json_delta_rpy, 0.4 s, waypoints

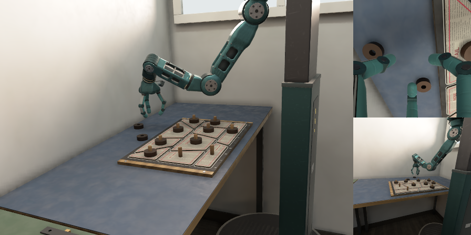R 504 179 910, 0 0 -100, -80 61 0, 63, tips 0 -39 152, 34 20 152, -34 20 152. Base. Camera -350 1371 1287, 50 -82 -27, -86 -50 -6

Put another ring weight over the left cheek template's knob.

{"arm": {"position": {"x": 84.4, "y": -12.7, "z": -32.6}, "rotation": {"roll": 0.2, "pitch": -0.4, "yaw": -7.1}, "grip": 0.43, "thumb": {"thumb_x": 0.0, "thumb_y": -0.1, "thumb_z": 0.0}, "index": {"index_x": -0.3, "index_y": 0.5, "index_z": 0.0}, "middle": {"middle_x": -0.1, "middle_y": 0.5, "middle_z": -0.1}}, "base": {"forward": 0.5, "left": 0.0, "turn_left": 0.0}}
